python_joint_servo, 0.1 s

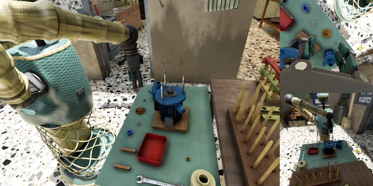R joints 133 19 67 117 -54 -68 42, 534 85 204, 0 0 -100, -65 76 0, 68. Torso joints 448. Camera 891 -493 597, -42 71 -57, 89 43 -13
arm.servo_j([2.330, 0.337, 1.166, 2.046, -0.949, -1.195, 0.725])
arm.gripper.move(0.068)
torso.move(0.448)

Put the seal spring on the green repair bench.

arm.servo_j([2.362, 0.351, 1.207, 1.965, -0.885, -1.289, 0.669])
arm.gripper.move(0.062)
